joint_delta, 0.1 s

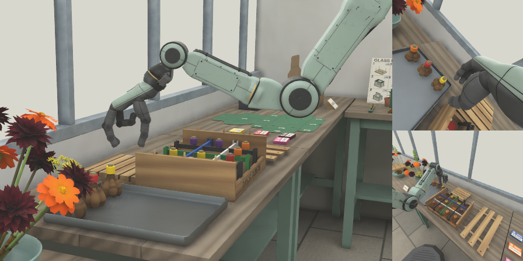R joints 15 25 88 0 -77 0, 722 -149 151, -1 0 -100, 97 -26 -1, 51, tips 19 21 149, 31 91 150, 8 91 150, -13 48 79. Torso joints 714. Base. Camera 776 1284 467, -16 -97 -20, -99 16 1

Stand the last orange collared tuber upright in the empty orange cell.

R453531445482527532501t500500500i500500500m500500500r500500499 B500500500
